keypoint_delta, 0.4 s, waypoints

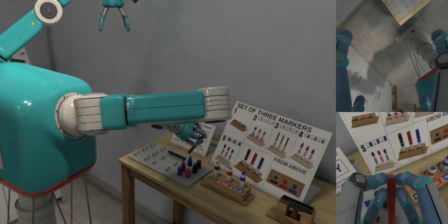R 144 547 1083, 76 53 39, -14 71 -69, 17, tips 0 -16 123, 14 0 123, 0 14 122, -17 0 122. L -212 173 1303, 0 100 0, 83 0 -56, 126, tips 0 73 123, 73 0 123, 0 -73 123, -73 0 123. Base. Camera 751, 1 38 92, 100 -3 0

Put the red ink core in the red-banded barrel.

R542532454501429530523408554t500504498i494500497m500496498r504500498 L500500500500500500500500500 B500500500
